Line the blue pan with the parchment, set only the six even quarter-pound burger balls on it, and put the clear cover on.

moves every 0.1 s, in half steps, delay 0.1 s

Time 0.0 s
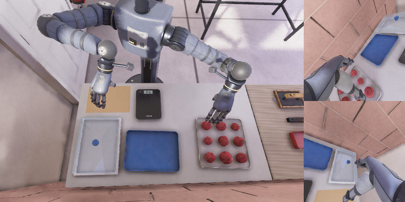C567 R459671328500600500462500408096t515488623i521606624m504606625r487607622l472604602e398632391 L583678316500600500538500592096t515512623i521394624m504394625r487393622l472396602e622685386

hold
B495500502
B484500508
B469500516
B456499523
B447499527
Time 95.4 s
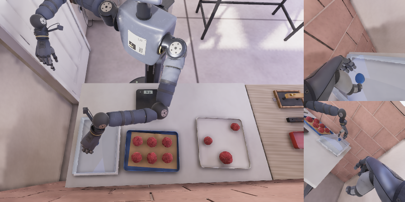C567 R370697388504597474513474404039t515510625i515584626m506544574r490540566l479539560e380662500 L433723282500600500568500573050t515485625i521421626m504421625r487420622l473418609e522702321

L502536500
L502532500
L502526500
L500514500
hold
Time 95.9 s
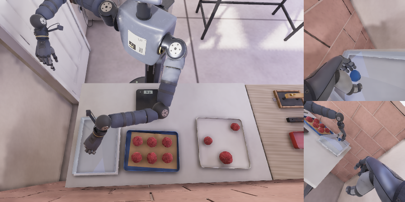C567 R370697388504597474513474404039t515510625i515584626m506544574r490540566l479539560e380662500 L434731282500600501568500573050t515485625i521421626m504421625r487420622l473418609e524706323

L500500500
Lt500496500i500505500m500504500r500505500l500505500
Lt500495500m500505500
Li500506500m500505500r500506500l500505500
Lt500496500i500506500m500505500r500506500l500505500
Lt500496500i500506500m500505500r500506500l500505500
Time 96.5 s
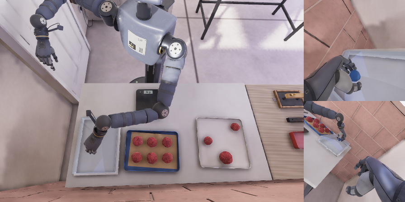C567 R370697388504597474513474404039t515510625i515584626m506544574r490540566l479539560e380662500 L434732282500600500568500573040t515481625i521427626m504426625r487426622l473424609e524706323

Lt500496500i500506500m500505500r500506500l500505500
Lt500495500i500507500m500505500r500506500l500505500
Lt500495500i500507500m500505500r500506500l500505500
Lt499500500i500502500m500505500r500506500l500505500
Li500501499m500505500r500506500l500505500
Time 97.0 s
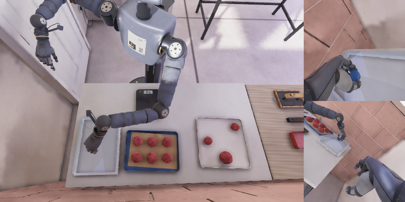C567 R370697388504597474513474404039t515510625i515584626m506544574r490540566l479539560e380662500 L434732282500600500568500573028t515477625i521434627m504434626r487436622l473432609e524706323

Lm500506500r500506500l500505500
Lt500494499i500505499m500500499l500506500
Lt501489498i500508499m500500499
Lt501485497i500509498m500501499
L500494500t501485497i500509498m500503499
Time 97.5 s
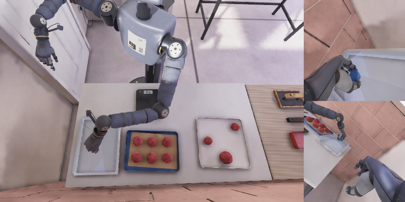C567 R370697388504597474513474404039t515510625i515584626m506544574r490540566l479539560e380662500 L434732282500600501568500573025t515476625i521436626m504436625r487443622l473440609e524706323

L500480500i499510497m500504499l500501500
L500464500
L500450500t502487497
L500438502
L502428502
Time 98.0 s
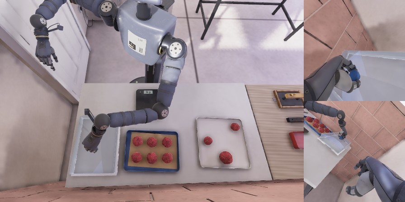C567 R370697388504597475513474404039t515510625i515584626m506544574r490540566l479539560e380662500 L434724282500600500568500573023t514475625i521436626m504438625r487443622l473441609e523704322

L504426500
L520440499500490500500
L538458498500478500500
L556480495500470500500
L564494494500466500500
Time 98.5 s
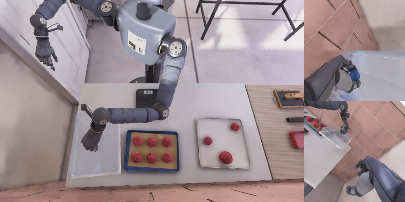C567 R370698388504597474513474404039t515510625i515584626m506544574r490540566l479539560e380662500 L439709282500600500560500580023t515475624i521436626m504438625r487443622l473441609e523698319

L566500494500464498500
L566498496500464498500
L566498498500464500500
L566498500500464500500
L566498500500464498500
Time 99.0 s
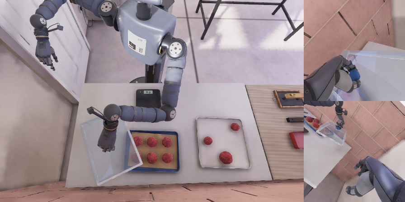C567 R370697388504597475513474404039t515510625i515584626m506544574r490540566l479539560e380662500 L457709280499600500530500595023t515475624i521436626m504438625r487443622l473441609e532701319

L566498500500464498500
L564498502500464500500
L566498500500464500500e532500500
L564498496502464498500e551474487
L567498490500464498500e565442476
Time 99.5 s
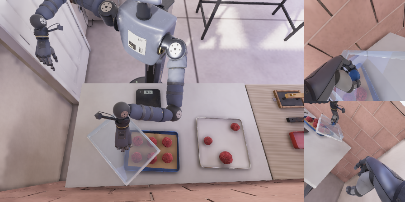C567 R370697388504597474513474404039t515510625i515584626m506544574r490540566l479539560e380662500 L475709280499600500496500600023t515475624i521436626m504438625r487443622l473441609e541704319

L567496488500464498500e572428474
L567498488502464500500e567428480
L567498488502464500500e561434487
L567496490500464500500e554436493
L567496492500464500500e552442499
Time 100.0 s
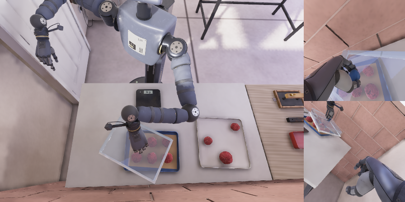C567 R370697388504597475513474404039t515510625i515584626m506544574r490540566l479539560e380662500 L493709277500600500463500593023t515475624i521436626m504438625r487443622l473441609e559687314

L566498494500464500500e548446503
L564498496500464500500e540450504
L560500495500466500500e536456506
L548510497502474500500e526466505
L534520498502482500500e518482505
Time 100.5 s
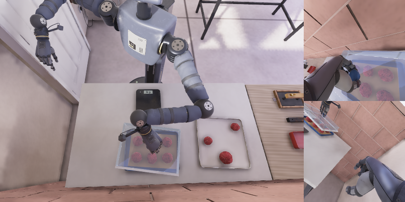C567 R370697388504597475513474404039t515510625i515584626m506544574r490540566l479539560e380662500 L511710275500600500435500576023t515475624i521436626m504438625r487443622l473441609e571672315

L518534499500490498500e512502505
L506542498e502510502
L500540500
L498530502
L500516502
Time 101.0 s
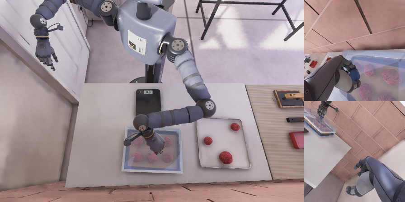C567 R370697388504597474513474404039t515510625i515584626m506544574r490540566l479539560e380662500 L514720275500600500430500572023t515475624i521436626m504438625r487443622l473441609e574672316

hold
hold
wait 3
L498496500
hold
hold
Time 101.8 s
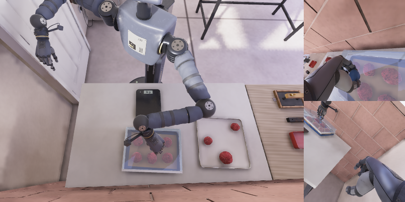C567 R370697388504597475513474404039t515510625i515584626m506544574r490540566l479539560e380662500 L514721275500600500430500572023t515475624i521436626m504438625r487443622l473441609e573673316

hold
L502506508496500502500
L501512514490500503500
L501516514490498503500
L501514510494498504500
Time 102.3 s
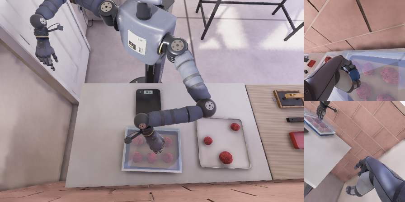C567 R370697388504597475513474404039t515510625i515584626m506544574r490540566l479539560e380662500 L514723276499600495430502572023t515475624i521436626m504438625r487443622l473441609e575674316

L502514504496500502500
L502514500
L500514500
L500510502
L500506502
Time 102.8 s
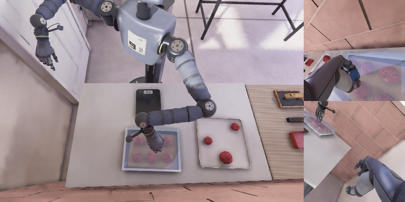C567 R370697388504597475513474404039t515510625i515584626m506544574r490540566l479539560e380662500 L514727277498600493430503571022t515474624i521436626m504438625r487443622l473441609e576676317

hold
hold
hold
L500494494504500500500
L503488488508500500500
L501486486508500502500
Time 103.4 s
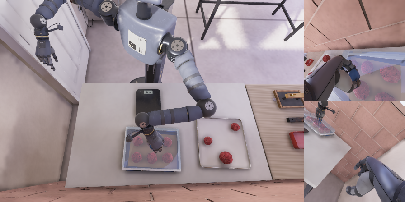C567 R370697388504597474513474404039t515510625i515584626m506544574r490540566l479539560e380662500 L514727277498600494430503571022t515474624i521436626m504439625r487443622l473441609e575676317

L501488490506500502500
L500498496
L502506500
L502512500
L500512500
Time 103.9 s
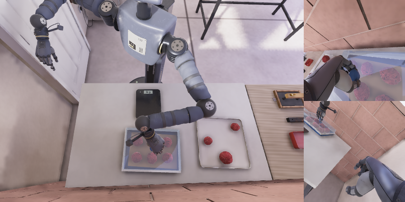C567 R370697388504597474513474404039t515510625i515584626m506544574r490540566l479539560e380662500 L514726275496600499430499571022t515474624i521436626m504438625r487443622l473441609e575675317

hold
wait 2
L500500500t501494499i500505499m500501500
Lt500501500i500501500m500501500
Lt500501500i500499500m500498500r500498500l500498500
Lt500502500i500497500m500497500r500497500l500497500
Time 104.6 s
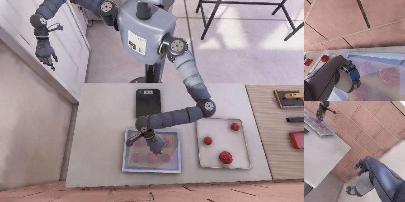C567 R370697388504597474513474404039t515510625i515584626m506544574r490540566l479539560e380662500 L514728275496600498430499571024t515476625i521436626m504439625r487443622l473441609e575676317

Lt500503500i500496500m500495500r500495500l500495500
Lt500507500i500491500m500490500r500488500l500491500
Lt500511500i500487499m500486500r500483500l500484501
Lt500507500m500488500l500486501
Lr500490499l500489499
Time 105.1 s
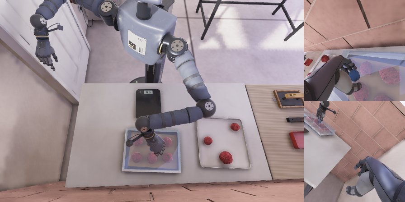C567 R370697388504597474513474404039t515510625i515584626m506544574r490540566l479539560e380662500 L514728275496600498430499571046t515485625i521423625m504425625r487427622l473426610e575676317

Li500499500
Ll500497499
hold
L500490500t500499500
L500470500
L502450502
